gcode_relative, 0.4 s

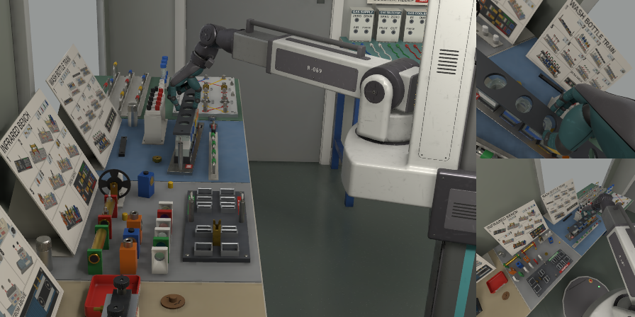R 664 -227 142, -13 -9 -99, 96 22 -14, 36, tips 16 22 122, 24 73 123, 7 73 123, -8 28 64, -17 31 56. Base. Camera -21 1790 849, 23 -90 -38, -96 -26 3

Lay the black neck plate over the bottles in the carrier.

G91 G1 X1.0 Y-1.0 Z-1.4 A1.1 B0.2 C-1.0 S21.7
